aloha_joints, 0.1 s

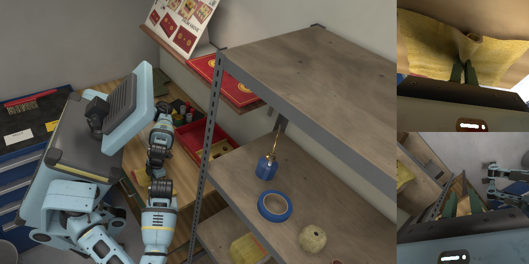R joints 105 51 -61 137 -84 109 -10, 352 -210 151, 0 0 -100, -100 -8 0, 26. L joints 98 31 -85 131 -102 92 127, 310 74 20, -12 -7 -99, 47 -88 1, 9. Torso joints 373. Base. Camera 354 -795 1182, 12 72 -68, 99 -9 9
[1.710, 0.537, -1.482, 2.288, -1.775, 1.607, 2.217, 0.08, 1.832, 0.896, -1.070, 2.394, -1.459, 1.895, -0.173, 0.24, 0.373, 0.000, 0.000, 0.000]

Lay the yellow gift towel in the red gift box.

[1.715, 0.534, -1.476, 2.288, -1.763, 1.613, 2.221, 0.04, 1.832, 0.895, -1.070, 2.394, -1.459, 1.895, -0.173, 0.24, 0.372, 0.000, 0.000, 0.000]
